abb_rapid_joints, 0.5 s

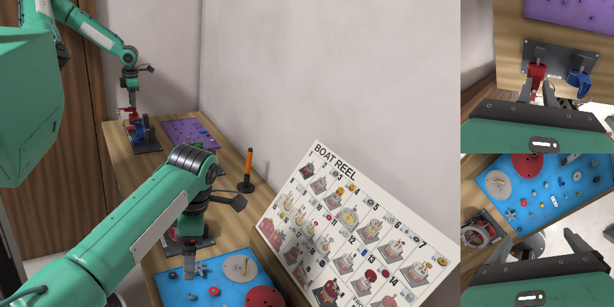R joints 69 53 -69 115 -100 98 -121, 517 -256 998, 0 0 -100, 0 -100 0, 110. L joints 50 121 -85 117 95 -55 16, 227 650 944, 0 0 -100, 36 -93 0, 23. Torso joints 680. Base. Camera 530 -764 1536, 9 86 -50, 100 -6 8
T_ROB_R: MoveAbsJ [69.2,53.5,-69.4,115.3,-99.5,98.3,-121.1], vmax, fine, tool0;
T_ROB_R: g_MoveTo 110.0;
T_ROB_L: MoveAbsJ [49.9,121.4,-84.6,117.1,95.5,-54.8,16.1], vmax, fine, tool0;
T_ROB_L: g_MoveTo 23.1;
Set_torso [680.1];
Set_base [0.0,0.0,0.0];

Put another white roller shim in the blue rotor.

T_ROB_L: MoveAbsJ [46.9,107.4,-73.4,115.5,90.2,-62.5,31.1], vmax, fine, tool0;
Set_base [0.0,0.1,0.0];
